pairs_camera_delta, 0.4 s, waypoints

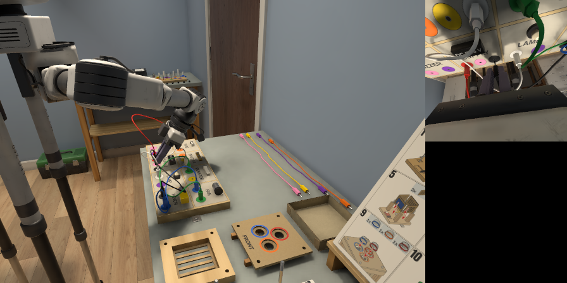R -179 55 879, -54 82 20, 29 40 -87, 12. Base. Camera 1285, -3 -90 -43

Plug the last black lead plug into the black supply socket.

position x=+1 y=+10 z=+5 grip=-12
